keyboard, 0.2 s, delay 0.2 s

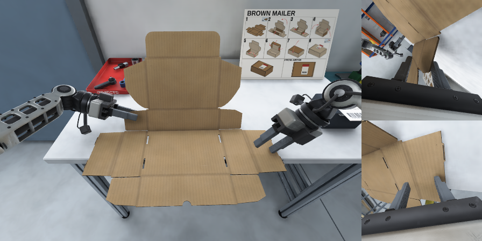R 255 390 281, -47 88 0, 88 47 1, 55. L -154 365 388, 94 33 -3, -15 49 86, 44. Base. Head 0 45. Camera 1220, 0 71 70, 100 0 0

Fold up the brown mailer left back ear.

-
